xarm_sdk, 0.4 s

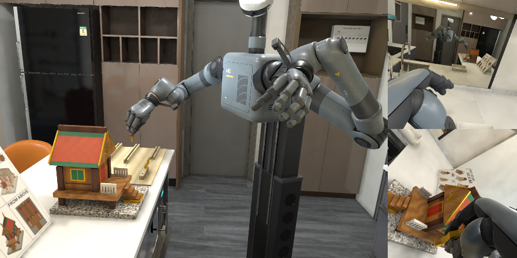R 508 -135 1149, 38 -18 -91, 72 67 17, 0, tips 16 40 122, 25 60 125, 6 45 121, -13 42 57. L 330 492 1362, 75 -3 -66, -15 -98 -13, 96, tips 17 13 122, 29 -106 123, 6 -107 125, -18 -107 121. Base. Camera 733 1045 1493, -37 -89 -27, -93 37 3
right.set_servo_cartesian([507.7, -135.0, 1149.0, 169.4, 22.4, 129.0])
right.set_gripper_position(0)
right.move_thumb(15.8, 40.2, 122.2)
right.move_index(24.7, 60.3, 125.1)
right.move_middle(5.6, 45.3, 121.1)
right.move_ring(-13.5, 42.0, 56.9)
left.set_servo_cartesian([329.9, 491.8, 1362.4, -169.0, -48.0, -16.8])
left.set_gripper_position(850)
left.move_thumb(16.8, 12.6, 122.0)
left.move_index(29.1, -105.9, 123.5)
left.move_middle(5.6, -106.9, 124.6)
left.move_ring(-18.0, -107.0, 121.0)
base.move(0.0, 0.0, 0.0)

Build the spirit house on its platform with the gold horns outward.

right.set_servo_cartesian([567.6, -82.1, 1206.9, 168.8, 21.2, 128.8])
right.move_thumb(21.2, 69.2, 107.5)
right.move_index(22.7, 37.7, 115.1)
right.move_middle(5.6, 36.0, 115.0)
right.move_ring(-13.3, 41.7, 57.2)
left.set_servo_cartesian([330.2, 492.0, 1362.2, -169.0, -48.0, -16.8])
